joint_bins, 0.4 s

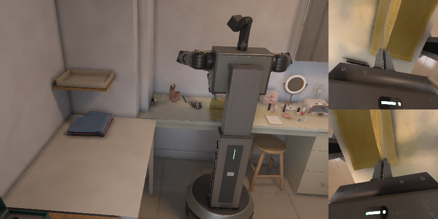R joints 80 32 -114 114 -51 -20 76, 427 -154 124, 6 24 -97, 100 -3 6, 4. L joints 78 16 -108 105 -57 -19 81, 440 46 125, 5 -24 -97, -100 2 -6, 4. Torso joints 839. Base. Camera -1608 466 1062, 89 1 -46, 2 -100 3

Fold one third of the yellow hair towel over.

108 128 122 143 136 85 126 5 113 128 118 146 135 87 134 0 128 128 128 128
